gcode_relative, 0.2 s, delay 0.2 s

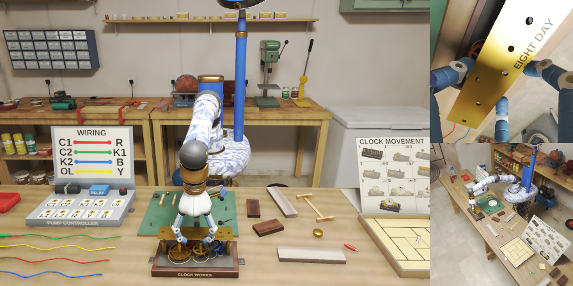R 693 -6 113, 1 -1 -100, 100 2 1, 61, tips 0 -44 147, 31 19 146, -31 19 146. Base. Camera 1315 72 651, -93 -3 -38, -3 100 0

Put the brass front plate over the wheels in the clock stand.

G91 G1 X-0.1 Y0.8 Z0.2 A0.0 B0.0 C0.0 S46.4
